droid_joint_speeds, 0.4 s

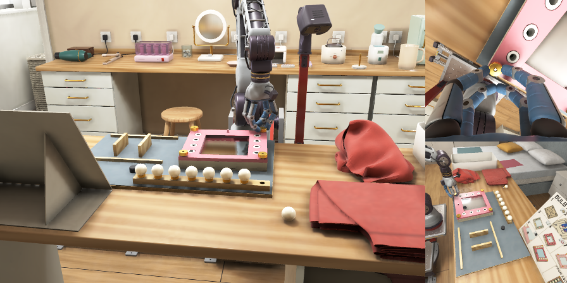R joints -11 -25 143 0 62 66, 523 41 867, 0 0 -100, 57 -82 0, 18, tips 18 -17 146, 18 16 146, -18 6 142, -18 -6 142. Torso joints 180. Base. Camera 1786 86 1314, -92 -15 -37, -15 99 -2

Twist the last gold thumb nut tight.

[-0.20, 0.02, -0.01, -0.01, 0.01, 2.28, 0.97, 0.000, 0.000, 0.000, 0.000, 0.000, 0.000, 0.000, 0.000, 0.000, 0.000, 0.000, 0.000, 0.000, 0.000, 0.000, 0.000]
